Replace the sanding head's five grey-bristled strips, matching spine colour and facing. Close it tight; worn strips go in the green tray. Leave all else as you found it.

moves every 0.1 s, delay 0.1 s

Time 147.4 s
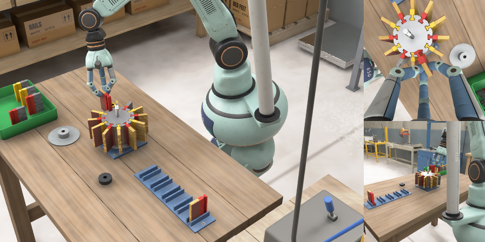C537 R428740615511595472407520532006t500491645i516508647m494501646e493634645

R501529500m510497495
R501526500
R501519500
R500512500
R500506500
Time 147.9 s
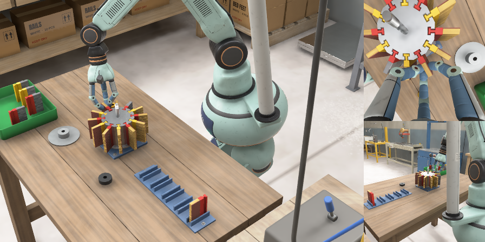C537 R428752615511595472407520532006t500491645i516508647m494502646e487638644

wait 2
Rt500505497i492495496m505499497
R500500500t500499500i499500500m501500500
R500499500t500498500i502501500m498501500
R500497500t500496500i503502500m496502500
R500490500t500491500i506504499m488508500
R500480500t500490501i506504499m488509500
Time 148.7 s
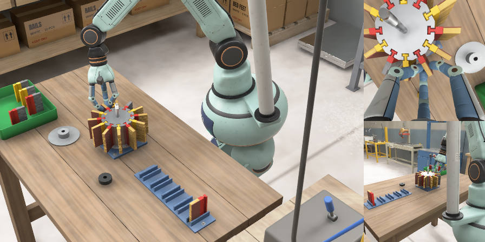C537 R428751615511595472407520532012t500488645i519510647m491503646e488637644

R501471500i502502500m492507501
R503466501499501501500i497499500
R513472502496502504500
R525483504492502508500
R535493506488503512500
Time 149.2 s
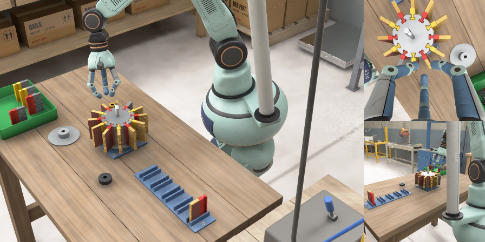C537 R430737615507595469407518533028t500479646i520511646m481511646e498632647

R539502507487503513500
R531512506490502510500
R519521504494502506500
R508526502497501503500
R503526501
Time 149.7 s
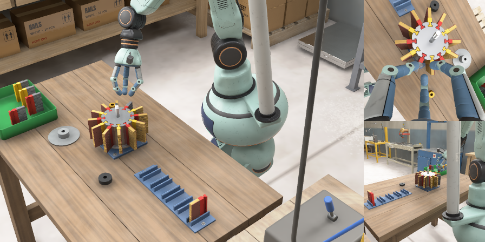C537 R446742618488587452406506535027t500479646i519511646m481511647e513626650

R501524500
R500520500
R500511500
R500503500
hold
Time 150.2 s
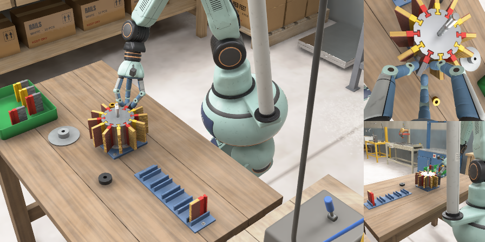C537 R446751618488586451406506534027t500479646i519511646m481511647e506628650

hold
Rt500504500i496498500m504498500
hold
Rt500504500m504497500
Rt500504500i496498500m504497500
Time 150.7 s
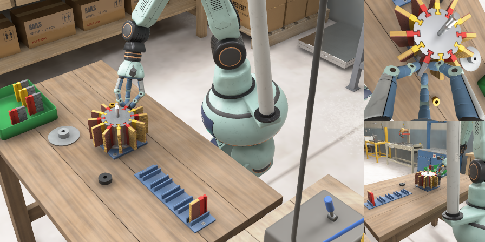C537 R447751618488586451406506534020t500482646i515509646m485509647e506628650

Rt500502500i496498500m505497500
Rt500499500i496498500
Ri496498500m506496499
Ri496497500m506496499
Ri496497500m505496499
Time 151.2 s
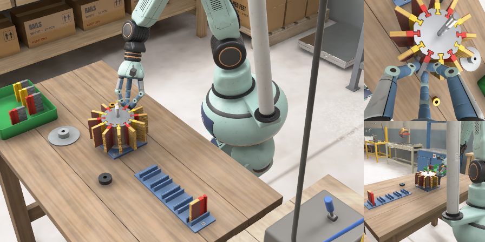C537 R447751618488586451406506534013t500481647i510506647m490506647e506628650

Ri496497500m505496500
Ri495497500m505496500
Rt500505498i496497497m505497497
Rt500509496i491495493m509494492
Rt500513494i487492490m513492489
